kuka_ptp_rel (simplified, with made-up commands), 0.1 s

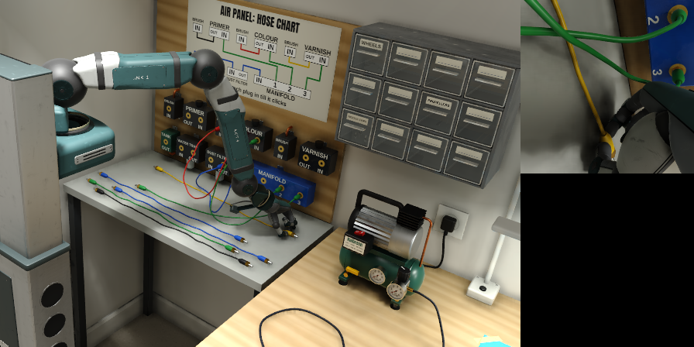R joints 38 77 87 -34 -50, 548 -397 2, 0 -58 -81, 100 0 0, 2, tips 18 34 106, 18 58 108, 7 44 65. Torso joints 770. Camera -746 -1068 897, 77 47 -43, 56 -82 10

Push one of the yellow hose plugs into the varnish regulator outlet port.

PTP_REL {A1 0.07, A2 -2.99, A3 2.80, A4 0.35, A5 -1.46}
GRIP(0.0)
SET_thumb({thumb_x -0.3, thumb_y -2.1, thumb_z 1.1})
SET_index({index_x -0.5, index_y 1.8, index_z 2.1})
SET_middle({middle_x 0.0, middle_y 1.0, middle_z 0.1})
